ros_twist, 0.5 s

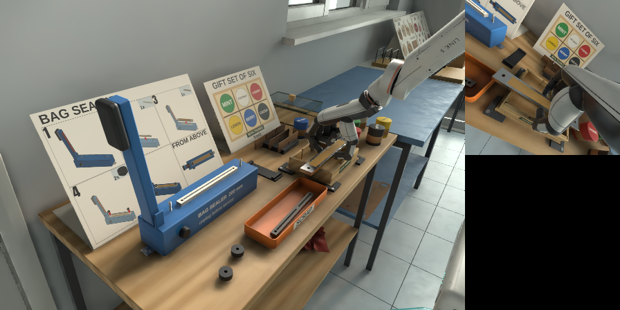R 553 -150 740, 1 0 -100, 100 1 1, 20, tips 23 36 155, 24 93 157, 9 62 105, -14 57 94, -31 55 85. Camera 230 710 1222, 55 -68 -49, -77 -63 2

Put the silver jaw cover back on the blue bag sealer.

twist: {linear: {x: -0.002, y: 0.000, z: 0.015}, angular: {x: 0.00, y: 0.00, z: 0.00}}
gripper: {position: 0.002}
thumb: {thumb_x: 0.002, thumb_y: 0.014, thumb_z: -0.003}
index: {index_x: 0.002, index_y: -0.012, index_z: -0.003}
middle: {middle_x: 0.000, middle_y: 0.000, middle_z: -0.017}
ring: {ring_x: 0.001, ring_y: 0.000, ring_z: -0.015}
little: {little_x: 0.002, little_y: 0.002, little_z: -0.011}
